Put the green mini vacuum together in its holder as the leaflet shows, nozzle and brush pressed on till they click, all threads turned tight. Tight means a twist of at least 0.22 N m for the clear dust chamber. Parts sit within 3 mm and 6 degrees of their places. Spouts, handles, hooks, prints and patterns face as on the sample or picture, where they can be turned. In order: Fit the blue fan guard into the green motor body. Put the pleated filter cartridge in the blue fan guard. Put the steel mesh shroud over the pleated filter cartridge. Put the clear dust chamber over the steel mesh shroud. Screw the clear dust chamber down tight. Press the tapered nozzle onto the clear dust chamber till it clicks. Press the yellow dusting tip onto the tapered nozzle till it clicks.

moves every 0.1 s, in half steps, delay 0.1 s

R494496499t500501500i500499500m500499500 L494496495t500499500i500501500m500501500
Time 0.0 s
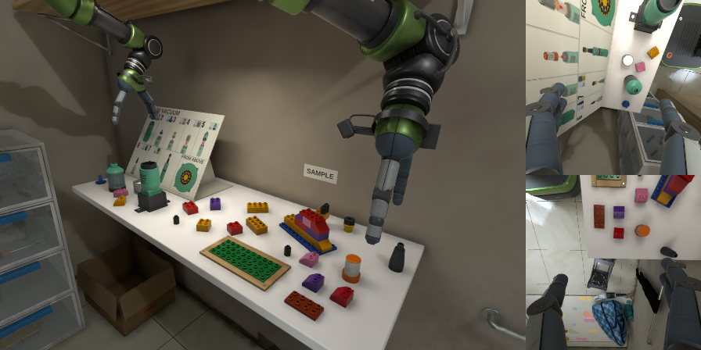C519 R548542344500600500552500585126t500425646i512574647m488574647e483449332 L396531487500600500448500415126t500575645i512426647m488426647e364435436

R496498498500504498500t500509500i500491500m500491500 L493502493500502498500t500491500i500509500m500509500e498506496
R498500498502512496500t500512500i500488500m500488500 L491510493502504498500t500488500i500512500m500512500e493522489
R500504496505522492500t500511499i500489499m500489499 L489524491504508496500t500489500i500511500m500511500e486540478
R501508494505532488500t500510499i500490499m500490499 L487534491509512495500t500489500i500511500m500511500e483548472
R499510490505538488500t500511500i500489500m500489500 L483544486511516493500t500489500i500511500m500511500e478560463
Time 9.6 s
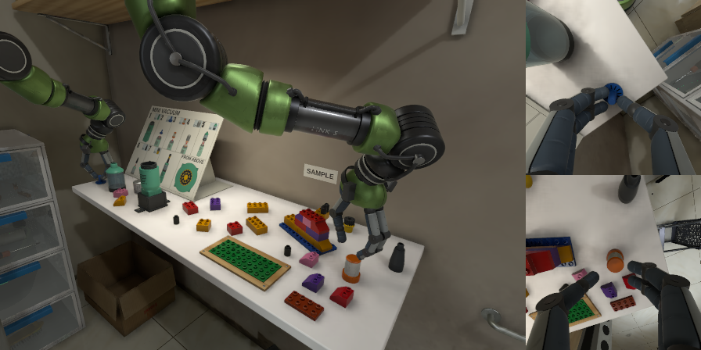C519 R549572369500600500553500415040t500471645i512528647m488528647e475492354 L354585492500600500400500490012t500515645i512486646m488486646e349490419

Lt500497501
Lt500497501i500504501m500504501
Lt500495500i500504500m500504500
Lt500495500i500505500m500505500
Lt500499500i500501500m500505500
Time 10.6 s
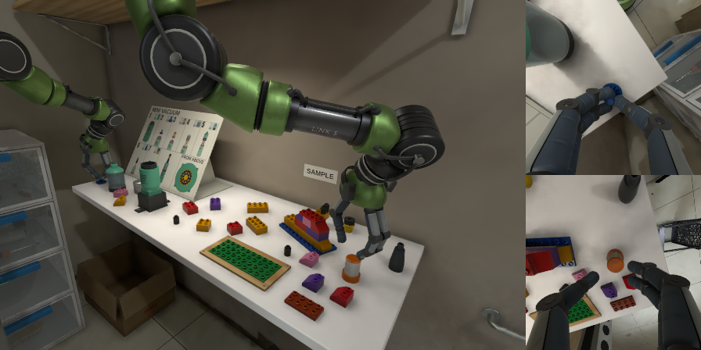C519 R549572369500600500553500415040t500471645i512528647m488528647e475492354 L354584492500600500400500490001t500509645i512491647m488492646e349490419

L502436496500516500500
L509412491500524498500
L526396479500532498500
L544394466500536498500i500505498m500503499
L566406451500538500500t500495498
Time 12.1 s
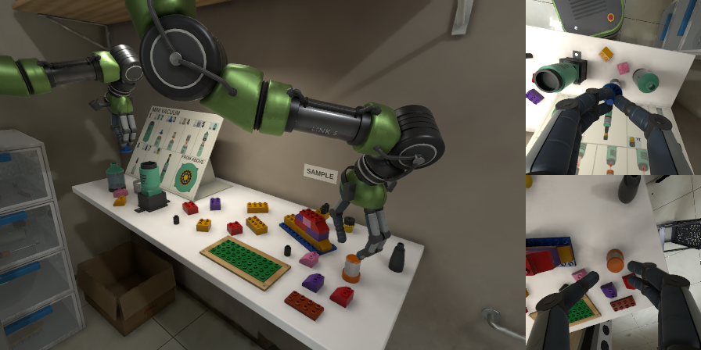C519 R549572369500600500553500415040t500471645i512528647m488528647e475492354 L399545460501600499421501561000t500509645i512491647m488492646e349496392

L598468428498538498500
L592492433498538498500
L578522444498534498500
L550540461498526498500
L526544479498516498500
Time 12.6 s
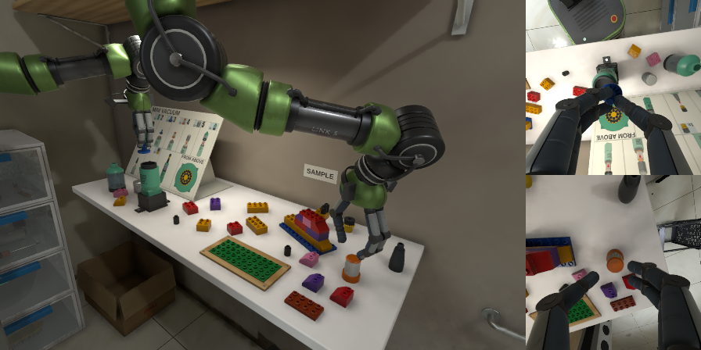C519 R549572369500600500553500415040t500471645i512528647m488528647e475492354 L418545447501600498439502579000t500509645i512491647m488492646e353496392

L507532491
L500518498
hold
hold
hold
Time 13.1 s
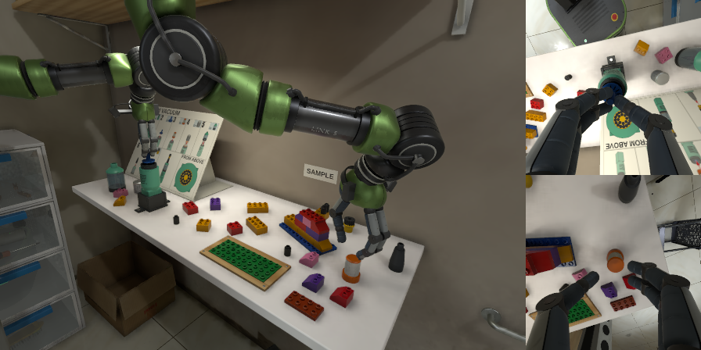C519 R549572369500600500553500415040t500471645i512528647m488528647e475492354 L419549446502600497442503581000t500509645i512491647m488492646e353496392

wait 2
L496500500
L494504499498502498500
L494506499
L496508500
L496510498
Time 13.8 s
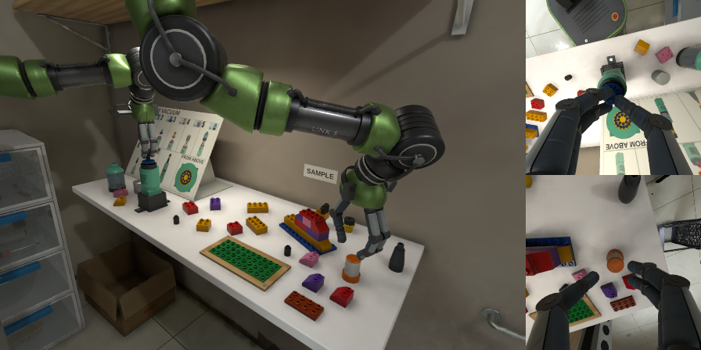C519 R549572369500600500553500415040t500471645i512528647m488528647e475492354 L419550447502600496442504582000t500509645i512491647m488492646e353496391

L498510498
L498510498
L498510498
L498512498
L498512500
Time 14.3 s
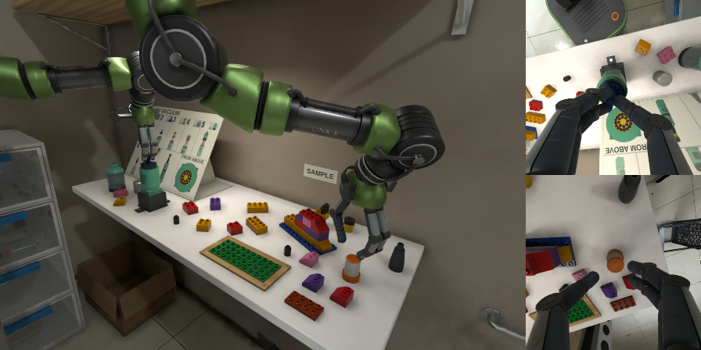C519 R549572369500600500553500415040t500471645i512528647m488528647e475492354 L419552447502600496442504582000t500509645i512491647m488492646e352496391

L498512500
L498510500
L498508498
hold
hold
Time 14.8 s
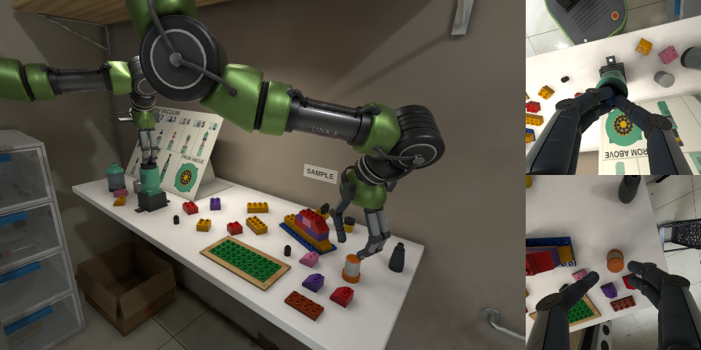C519 R549572369500600500553500415040t500471645i512528647m488528647e475492354 L419554447502600496443504582000t500509645i512491646m488492646e353496391

hold
hold
R502518500t500502500i500498500m500498500 L496500500t500496498i500504499m500502499
R504536500t500505499i500495499m500495499 Lt500501499i500500499m500498499
R504548500t500501500i500498500m500498500 L496498500t500506500i500495500m500494500
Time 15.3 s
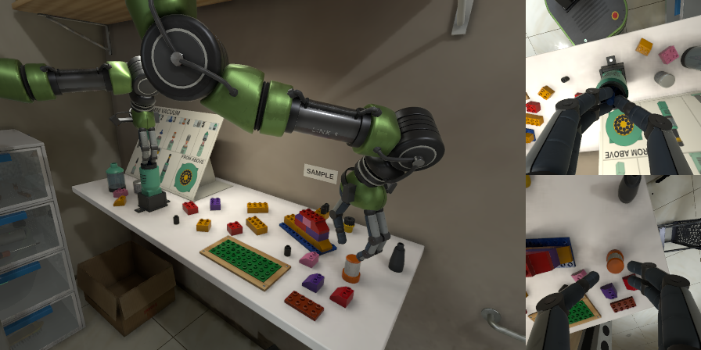C519 R549575369500600500553500415036t500473645i512526647m488526647e477492354 L419554447502600496443504582001t500509645i512490647m488492646e353496391

R502544500t500505499i500495499m500495499 L498494498t500508501i500494500m500493501
R500532498t500504500i500496500m500496500 L496480500i500494500m500493501
Ri500496500m500496500 L486468501t500505501i500495501
R498504498t500503501i500496501m500496501 L455466509i500498500m500498500
Rt500503501i500496501m500496501 L420472518502500502500t500501500
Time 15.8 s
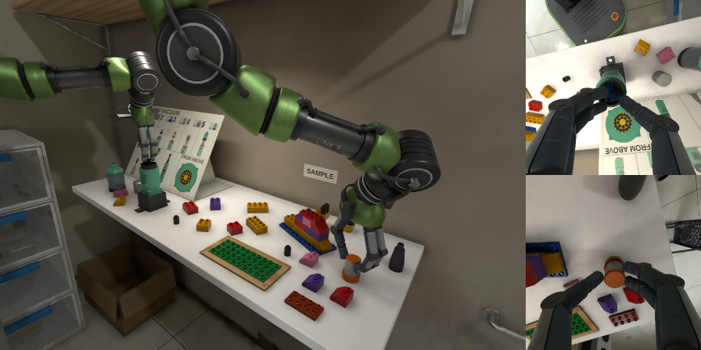C519 R550581369500600500553500415026t500478645i512521646m488521646e480491354 L417550447502600496443504582017t500517646i512483647m488484647e351496391

Rt500504500i500496500m500496500 L391488525i500501500
R496496500t500503499i500497499m500497499 L376502529t500499500
R498482500t500508496i500494497m500494497 L372512529502500500500
R496462502t500512495i500491496m500491496 L370516530
R487432509500498498500t500511496i500492497 L370518528504500502500
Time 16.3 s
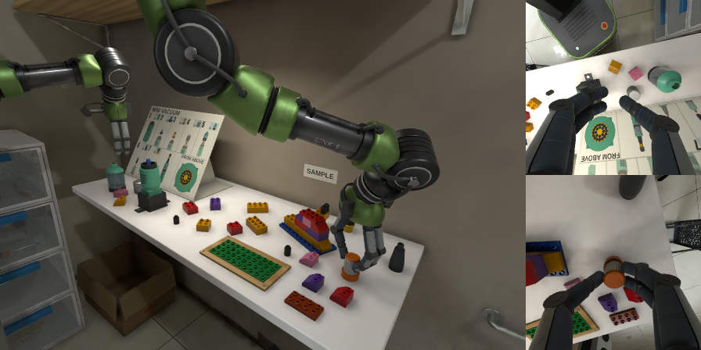C519 R550579369500600500553500415021t500481644i512518646m488519646e479491354 L392550453502600497443504582016t500517646i512484647m488484647e337497382

R472408521t500511497i500491498m500490497 L370520530
R445406542500496498500 L370520530504500502500
R423418560502496496500i500491497 L370520530
R403442576 L370520530504500502500
R395458583502496498500 L374526529
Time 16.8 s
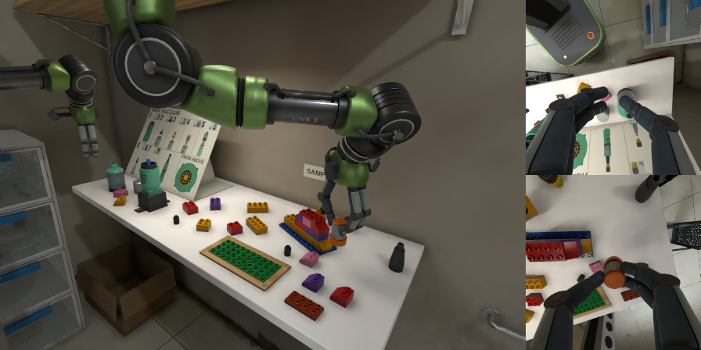C519 R539562379503600501555499417020t500481645i512518646m488519646e462496355 L364555460501600498443502582015t500517646i512484647m488484647e332496371

R392470587502496498500 L391544525504500502500
R392474587502496498500 L414558519
R392476587502496498500 L445560510
R392476587502496498500 L471550505
R392476587502496496500 L490530501
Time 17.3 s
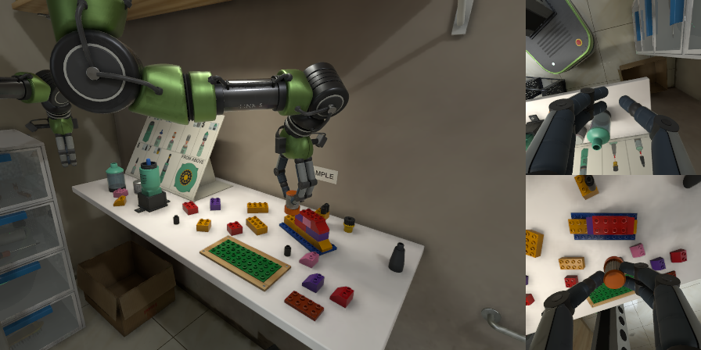C519 R516556398504600501558498418020t500481645i512518646m488519646e443497353 L347565464500600499443501582015t500517646i512484647m488484647e335496368

R390476587
R390476587504498498500
R392476587504498498500
R392474585504496498500
R391474583504496496500
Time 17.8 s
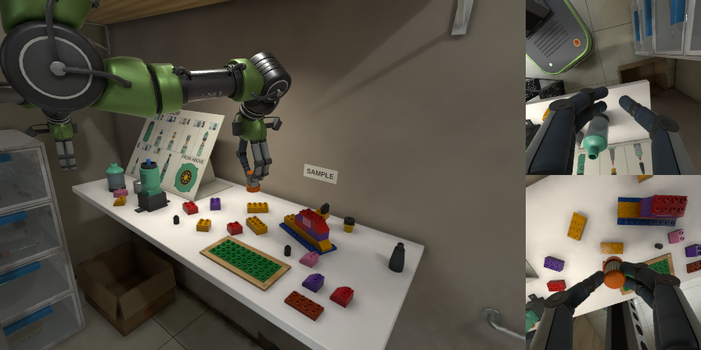C519 R493551417507600502559498420020t500481645i512518646m488519646e435496344 L347567464500600500443500582015t500517646i512484647m488484647e335496368

R387476580
R385476578504496498500
R383476576504496498500
R382476572504496498500
R378476567502496498500
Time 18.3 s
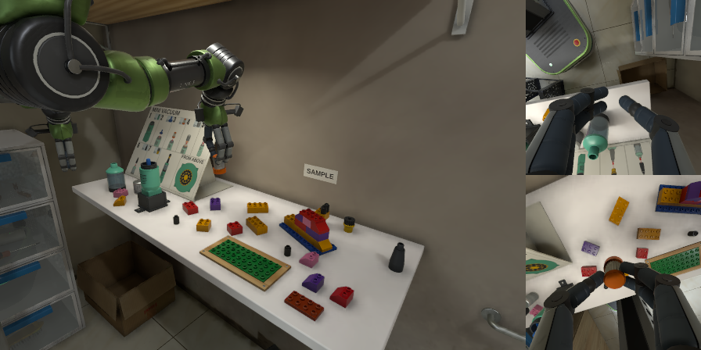C519 R468546434509599504562498421020t500481645i512518646m488519646e439496339 L347567464500600500443500582015t500517646i512484647m488484647e335496368

R375476559502496498500
R370476549502496498500
R367476538504496498500
R363476524 L498500498
R362478513504498498500
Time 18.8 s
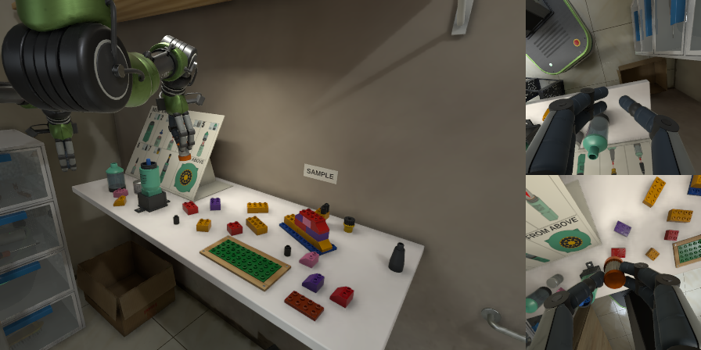C519 R440541444511599506564497423020t500481645i512518646m488519646e445496342 L347567464500600500443500582015t500517646i512484647m488484647e335496368

R366490508502498498500
R379504503502496498500
R417524501
R456534499
R486530499
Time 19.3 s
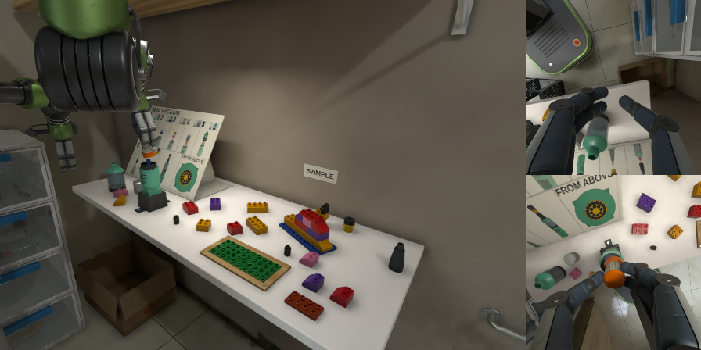C519 R418543445513599507565497424020t500481645i512518646m488519646e448497346 L347567464500600500443500582015t500517646i512484647m488484647e335496368

R498518498
hold
R500504498
hold
R500500498
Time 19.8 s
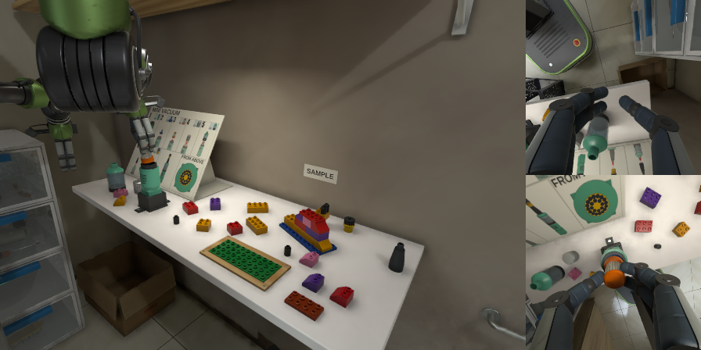C519 R418546445512599507565497424020t500481645i512518646m488519646e448497346 L347567464500600500443500582015t500517646i512484647m488484647e335496368

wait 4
R502498498 L502498498
hold
hold
hold
R500500496
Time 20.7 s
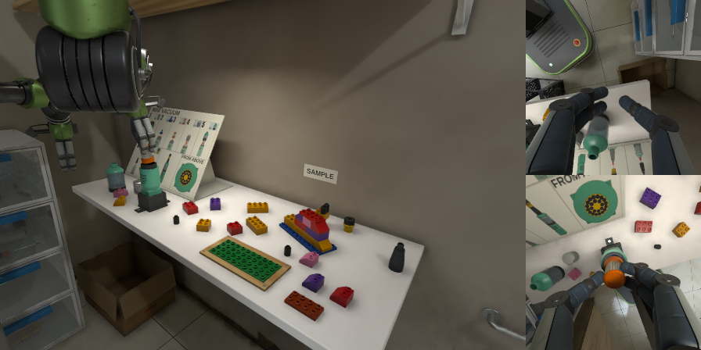C519 R418546445512599507565497424020t500481645i512518646m488519646e448497346 L347567464500600500443500582015t500517646i512484647m488484647e335496368

R502500496502500502500
R504502496
R504504498504500502500
R502506498
R498508498
R496506496500500502500
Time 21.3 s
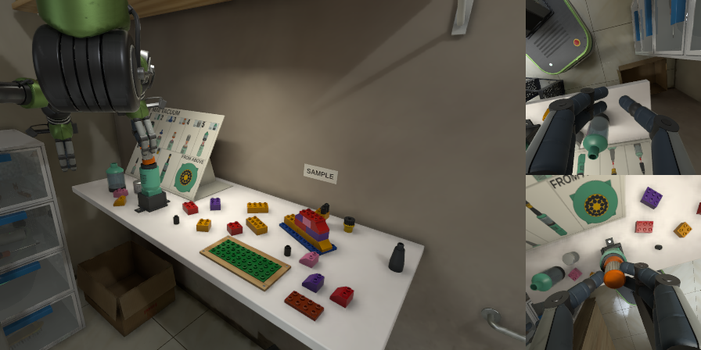C519 R419547445511599509565499424020t500481645i512518646m488519646e448497344 L347567464500600500443500582015t500517646i512484647m488484647e335496368

R498506498496500504500
R502508500491500509500
R506508503489500513500
R508510505488500515500
R508508503491500513500
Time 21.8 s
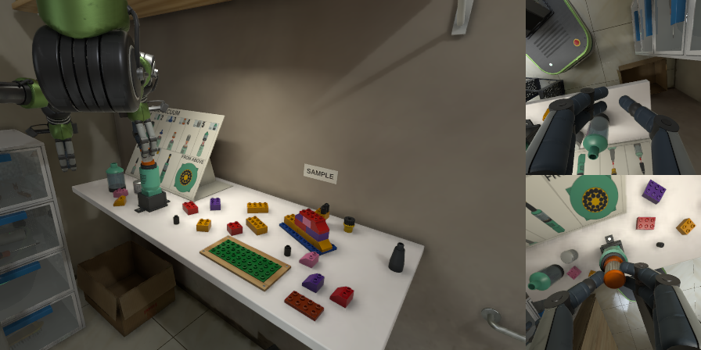C519 R419548446505600504565499424020t500481645i512518646m488519646e447497346 L347567464500600500443500582015t500517646i512484647m488484647e335496368

R506508503493500509500
hold
R502502500
hold
hold
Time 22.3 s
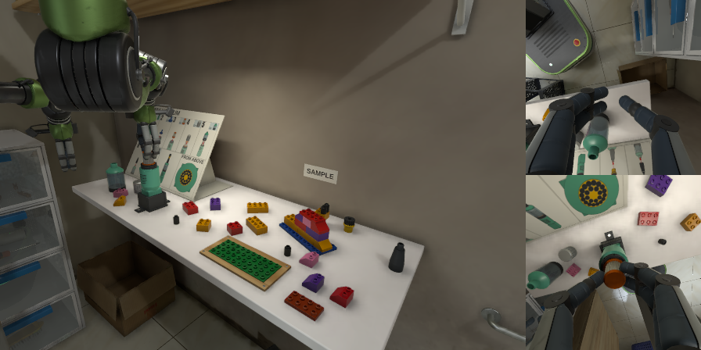C519 R420550446500600500565500424020t500481645i512517646m488519646e446497348 L347567464500600500443500582015t500517646i512484647m488484647e335496368

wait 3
Rt500506498i500496499m500495499
Rt500499500i500499500m500499500
Rt500498500i500501500m500501500
Rt500498500i500503500m500503500
Rt500497500i500504500m500504500
Rt500495500i500507500m500506500
hold
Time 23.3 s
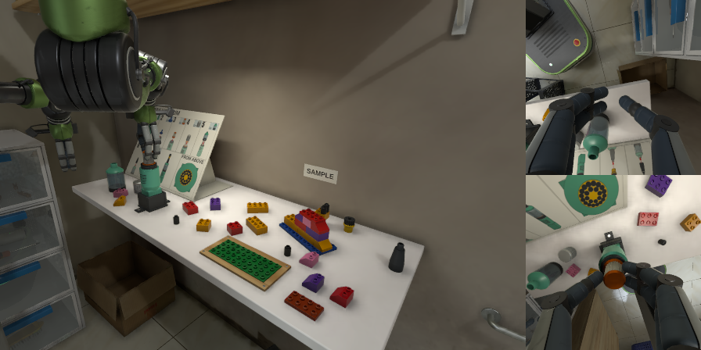C519 R420550446500600500565499424030t500476645i512522647m488523647e446497348 L347567464500600500443500582015t500517646i512484647m488484647e335496368

hold
Rt500498500
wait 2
R500496498
R498486498t500495500i500506500m500506500
R498470498
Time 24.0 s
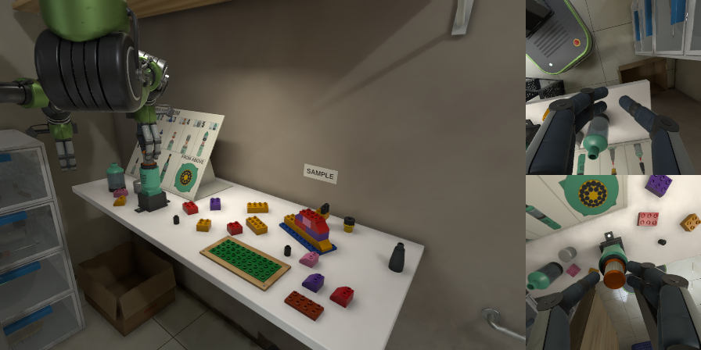C519 R420549446500600500565499424039t500471645i512527647m488527647e446497348 L347567464500600500443500582015t500517646i512484647m488484647e335496368

R495446508500498500500
R488424523500496500500
R473438547500496500500
R456484574500494500500
R445536585500494500500
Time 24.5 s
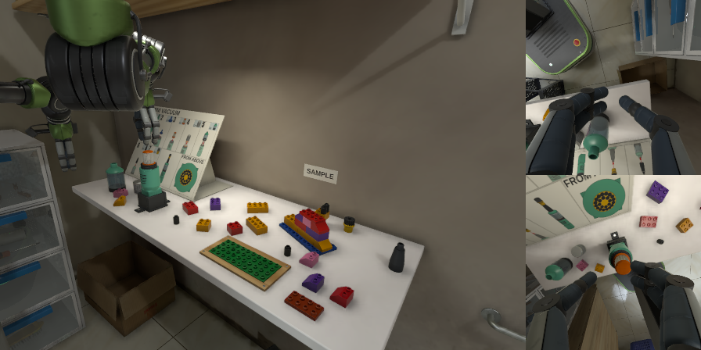C519 R416539453500600500567500426047t500468645i512532647m488532647e445497357 L347567464500600500443500582015t500517646i512484647m488484647e335496368

R439574582500494500500
R438596568502494500500
R440608554
R445612542502494502500
R454612535
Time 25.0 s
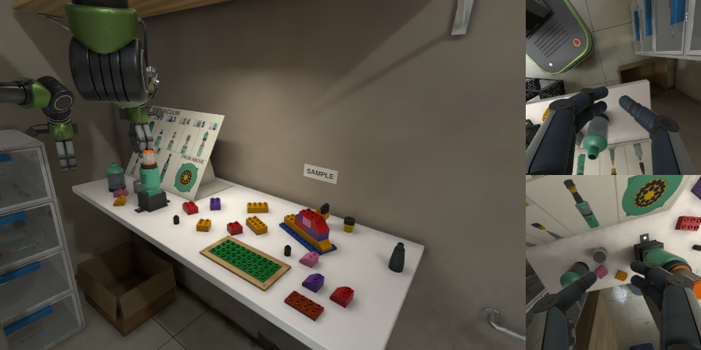C519 R403558468501600499570499429047t500468645i512532647m488532647e440495373 L347567464500600500443500582015t500517646i512484647m488484647e335496368

R467598525502496502500
R480574514
R491546505
R496524500
R500510498502500500500
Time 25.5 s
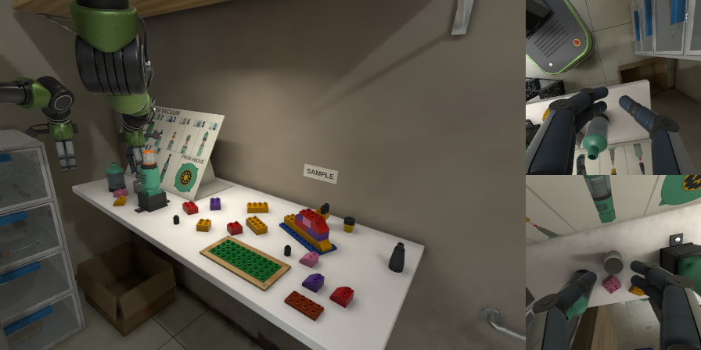C519 R398573472500600499571500430047t500468645i512532647m488532647e437493381 L347567464500600500443500582015t500517646i512484647m488484647e335496368

R500504498
hold
hold
hold
hold
R502516498t500502500i500498500m500498500
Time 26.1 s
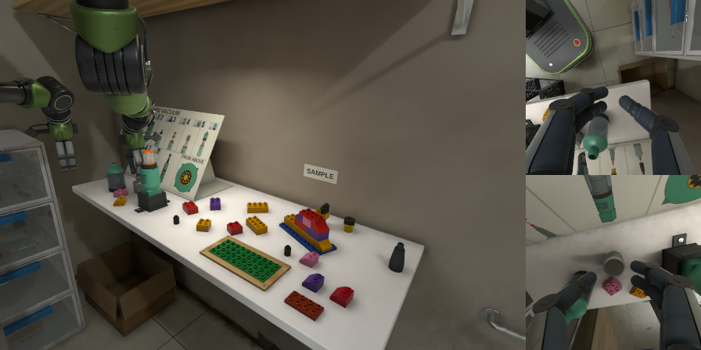C519 R398574472500600500571500430047t500468645i512532647m488532647e437493381 L347567464500600500443500582015t500517646i512484647m488484647e335496368

R502534498t500505499i500495499m500495499
R502546498t500501500i500499500m500499500
R500544498t500505499i500496499m500496499
R500530498t500499501i500501501m500500501
Rt500504500i500497500m500496500
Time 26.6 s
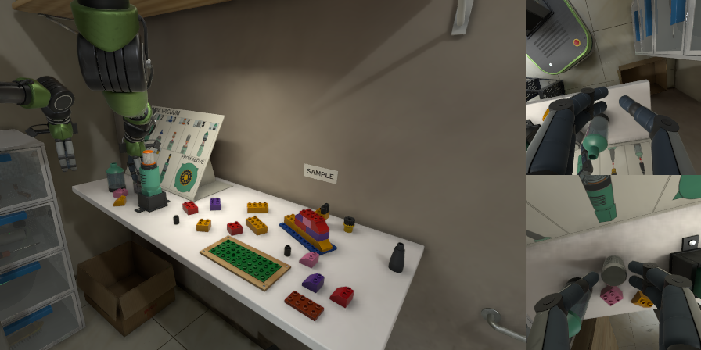C519 R398582472500600500571500430039t500472645i512528646m488528646e435492384 L347567464500600500443500582015t500517646i512484647m488484647e335496368

Rt500499501i500500501m500500501
Rt500503500i500496500m500496500
Rt500504500i500495500m500495500
Ri500495500m500495500
Rt500504500i500495500m500496500
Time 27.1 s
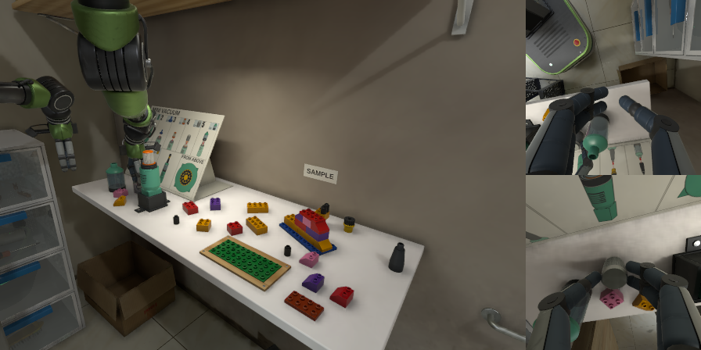C519 R398583472500600500571500430032t500475645i512524647m488524647e435492384 L347567464500600500443500582015t500517646i512484647m488484647e335496368

Ri500498499m500498499
Rt500507498i500495498m500494498
Rt500512496i500491497m500491497
hold
Rt500512496i500490497m500490497
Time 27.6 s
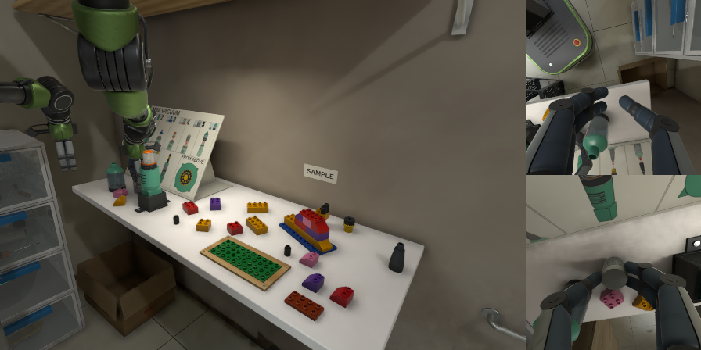C519 R398583472500600500571500430028t500477645i512523646m488522646e435492384 L347567464500600500443500582015t500517646i512484647m488484647e335496368

R500500498
hold
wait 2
R502486498
R502468498
R507440493
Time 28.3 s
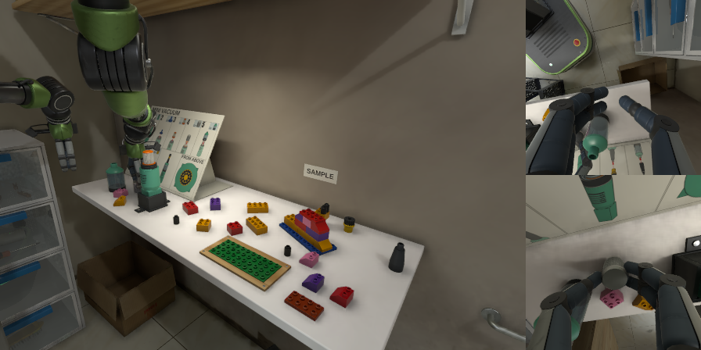C519 R398581472500600500571500430028t500478644i512523646m488522646e436492384 L347567464500600500443500582015t500517646i512484647m488484647e335496368

R513418487
R524400480500498498500
R531390473
R538386468
R542386462
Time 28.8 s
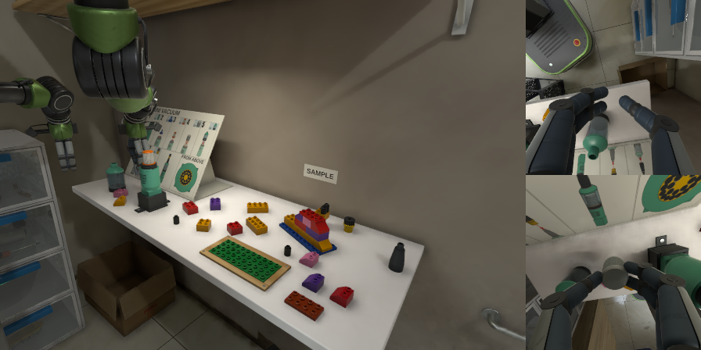C519 R403561468500600501572500431027t500478644i512522646m488522646e440495373 L347567464500600500443500582015t500517646i512484647m488484647e335496368

R545390456
R547394451498498500500
R547402439
R548412429
R549438421
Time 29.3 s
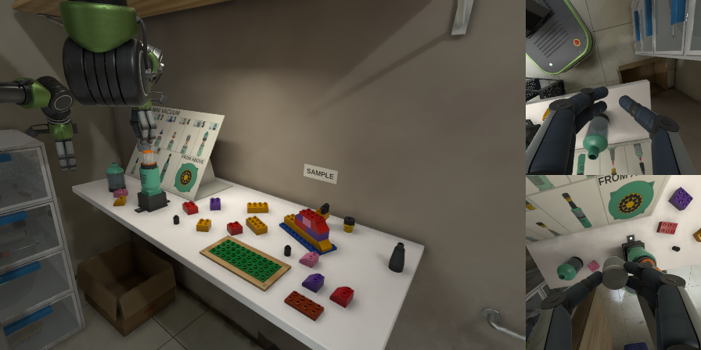C519 R413538457500600500573500431027t500478644i512522646m488522646e444497361 L347567464500600500443500582015t500517646i512484647m488484647e335496368

R545468420
R532500441498500498500
R518520466
R507522487
R503516494
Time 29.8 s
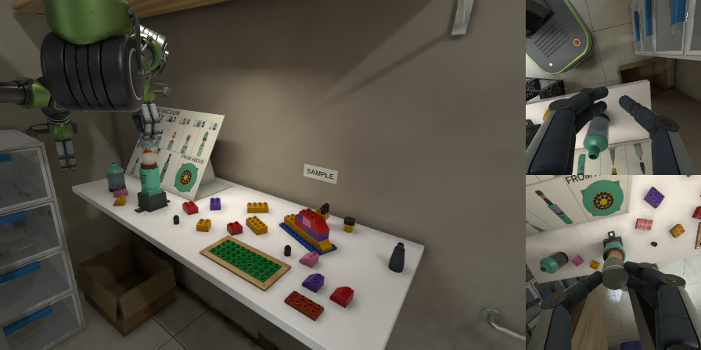C519 R420537446501600500573499431027t500478644i512522646m488522646e446497351 L347567464500600500443500582015t500517646i512484647m488484647e335496368

hold
R498502498
hold
hold
R500500498
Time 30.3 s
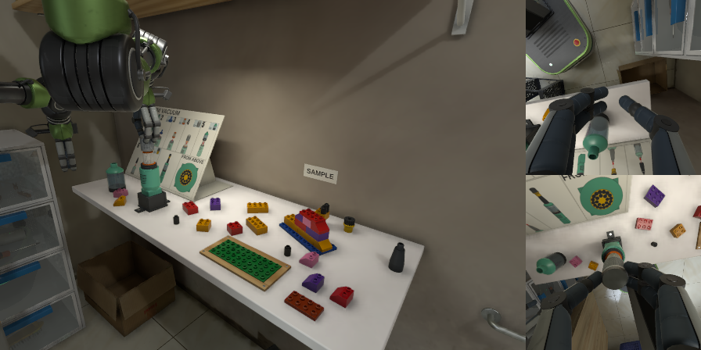C519 R420538446501600500573499431027t500478644i512522646m488522646e446497350 L347567464500600500443500582015t500517646i512484647m488484647e335496368

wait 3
R500500498498500500500
R500502498
R500512498498500500500
R500520498
R498526498
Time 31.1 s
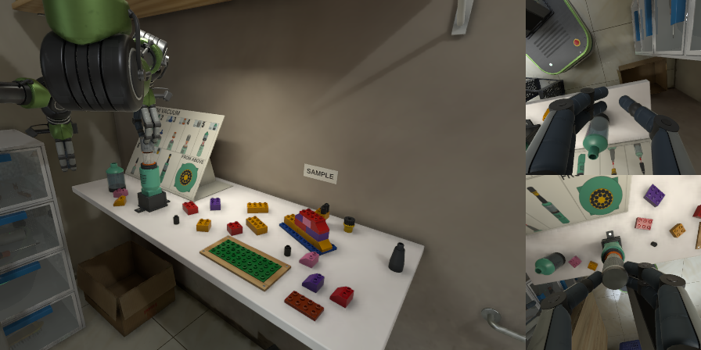C519 R420539446501600498573498431027t500478644i512522646m488522646e446497351 L347567464500600500443500582015t500517646i512484647m488484647e335496368

R498528498
R500530496
R500528498
R500526498
R500520498
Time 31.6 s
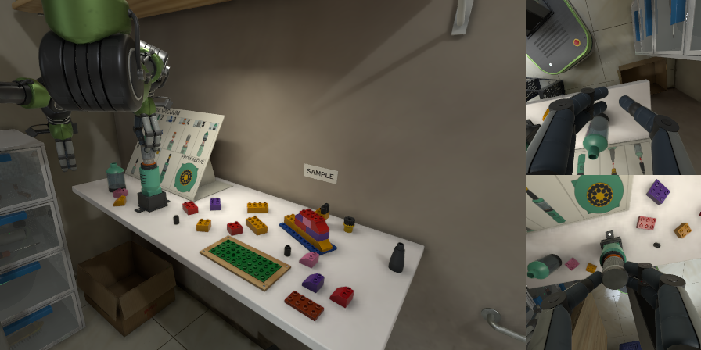C519 R420546446501600498573498431027t500478644i512522646m488522646e446497350 L347567464500600500443500582015t500517646i512484647m488484647e335496368

R500512498
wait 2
Rt500508498i500493499m500492498
R500498498t500503499i500498499m500497499
Rt500499500i500501500m500501500
R500494498500498500500
R498478498500496500500t500499500i500501500m500502500
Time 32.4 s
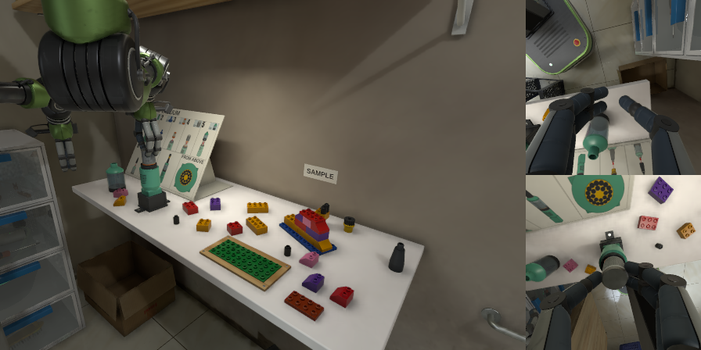C519 R420548446501600498573498431030t500476645i512524646m488523646e446497350 L347567464500600500443500582015t500517646i512484647m488484647e335496368

R494460501500490500500t500498500i500503500m500503500
R470450519500480500500t500492500i500508500m500509500
R444456538500470500500t500483500i500516500m500516500
R417482558500464502500
R400512568502458502500t500490500
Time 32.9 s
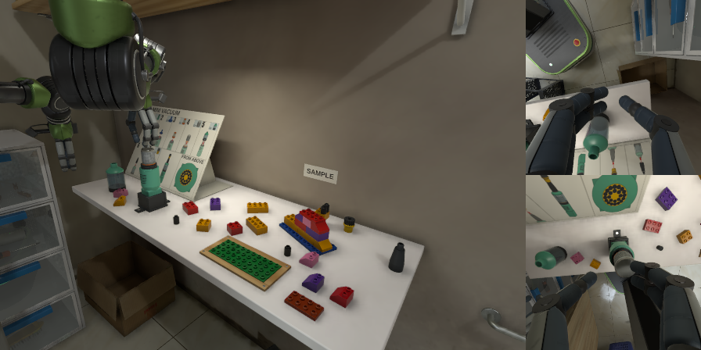C519 R412540452502600499583498444058t500462645i512537646m488537646e444497359 L347567464500600500443500582015t500517646i512484647m488484647e335496368

R394534573502458502500t500496501i500504500
R391542575502456502500
R391546575502456502500
R394548573502456502500
R402554568502460502500
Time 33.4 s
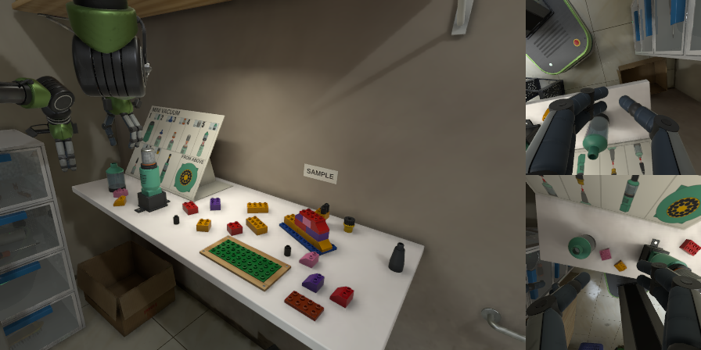C519 R389549468501600499596498473065t500458646i512540646m488540646e435492382 L347567464500600500443500582015t500517646i512484647m488484647e335496368

R415558557502464502500
R444554538502474502500
R470544521502484502500
R489528507
R498516500
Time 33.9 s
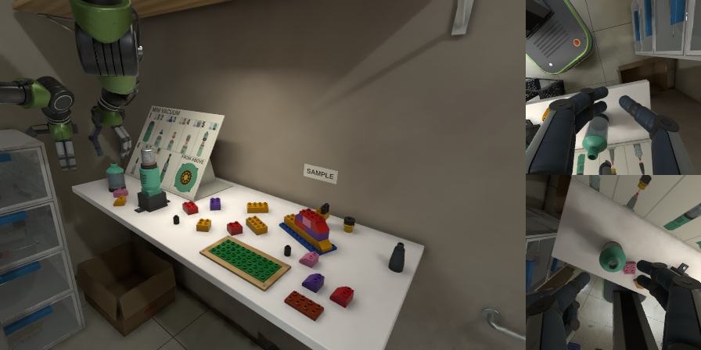C519 R376560477501600500600499491065t500458646i512540646m488540646e427485397 L347567464500600500443500582015t500517646i512484647m488484647e335496368

hold
hold
hold
hold
hold
R502516498t500502499i500498500m500498500
